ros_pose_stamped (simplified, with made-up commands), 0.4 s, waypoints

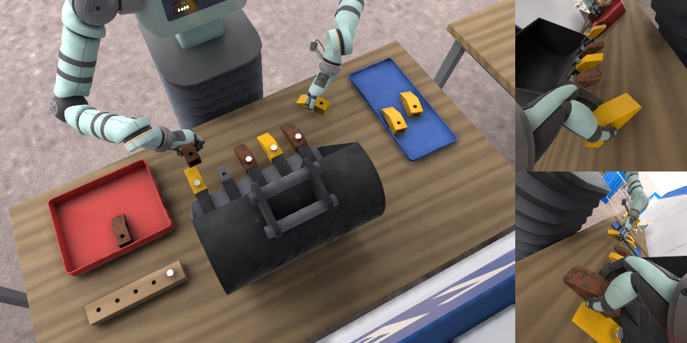R 314 -182 116, 0 0 -100, 0 100 0, 33, tips 12 17 105, 20 62 105, 5 63 105. L 303 236 55, 0 0 -100, -54 84 0, 33, tips 13 -16 104, 18 -61 105, 3 -61 105. Base. Camera 895 -206 1051, -41 16 -90, 44 90 -4
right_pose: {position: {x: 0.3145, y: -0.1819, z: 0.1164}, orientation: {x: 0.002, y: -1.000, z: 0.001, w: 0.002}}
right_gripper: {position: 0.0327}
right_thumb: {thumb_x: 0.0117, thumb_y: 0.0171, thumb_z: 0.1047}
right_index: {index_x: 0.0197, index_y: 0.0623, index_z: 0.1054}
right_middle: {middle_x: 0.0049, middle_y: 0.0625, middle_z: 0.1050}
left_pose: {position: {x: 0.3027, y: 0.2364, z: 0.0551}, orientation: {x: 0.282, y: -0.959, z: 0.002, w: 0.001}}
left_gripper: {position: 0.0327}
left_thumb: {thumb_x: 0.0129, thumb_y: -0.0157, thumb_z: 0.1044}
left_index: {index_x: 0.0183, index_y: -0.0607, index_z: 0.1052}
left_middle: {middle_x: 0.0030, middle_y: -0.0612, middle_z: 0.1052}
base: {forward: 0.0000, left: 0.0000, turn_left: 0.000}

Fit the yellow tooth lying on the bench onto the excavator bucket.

right_pose: {position: {x: 0.3185, y: -0.2541, z: 0.1143}, orientation: {x: 0.002, y: -1.000, z: 0.001, w: 0.002}}
right_gripper: {position: 0.0176}
right_thumb: {thumb_x: 0.0138, thumb_y: 0.0382, thumb_z: 0.0995}
right_index: {index_x: 0.0188, index_y: 0.0521, index_z: 0.1032}
right_middle: {middle_x: 0.0047, middle_y: 0.0524, middle_z: 0.1019}
left_pose: {position: {x: 0.3037, y: 0.2079, z: 0.0860}, orientation: {x: 0.260, y: -0.966, z: 0.002, w: 0.002}}
left_gripper: {position: 0.0182}
left_thumb: {thumb_x: 0.0146, thumb_y: -0.0361, thumb_z: 0.0992}
left_index: {index_x: 0.0173, index_y: -0.0476, index_z: 0.1016}
left_middle: {middle_x: 0.0032, middle_y: -0.0536, middle_z: 0.1031}
base: {forward: 0.0001, left: 0.0000, turn_left: 0.000}
